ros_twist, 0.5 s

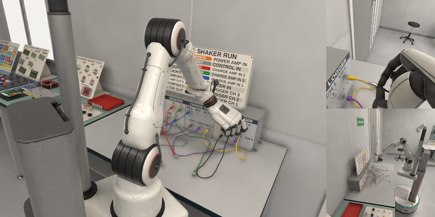R 641 113 141, 41 6 -91, 19 -98 2, 0, tips 24 54 154, 27 80 156, 9 64 89, -15 60 80, -31 59 72. Base. Camera -213 -496 705, 54 74 -41, 82 -58 3

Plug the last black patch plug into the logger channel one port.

twist: {linear: {x: 0.019, y: 0.055, z: -0.050}, angular: {x: -0.07, y: 0.07, z: 0.20}}
gripper: {position: 0.000}
thumb: {thumb_x: 0.000, thumb_y: 0.000, thumb_z: 0.000}
index: {index_x: 0.000, index_y: 0.000, index_z: 0.000}
middle: {middle_x: 0.000, middle_y: 0.000, middle_z: 0.000}
ring: {ring_x: 0.000, ring_y: 0.000, ring_z: 0.000}
little: {little_x: 0.000, little_y: 0.000, little_z: 0.000}
cmd_vel: {linear: {x: 0.000, y: 0.000}, angular: {z: 0.000}}
